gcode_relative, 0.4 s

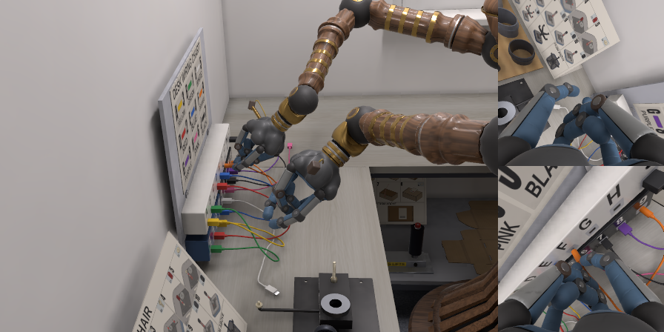R 839 -2 141, 70 6 -71, -71 -6 -71, 0, tips 0 27 137, 10 1 176, 0 -26 93, -10 1 176. L 672 412 244, 68 38 -63, 55 31 77, 0, tips 0 -27 137, 17 0 179, 0 26 93, -17 0 179. Base. Camera 508 1443 962, 17 -85 -49, -98 -17 -6

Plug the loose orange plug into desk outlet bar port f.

T1 G91 G1 X13.3 Y1.1 Z0.3 A0.1 B-0.3 C-0.4 S0.0
T2 G91 G1 X-0.3 Y0.0 Z0.2
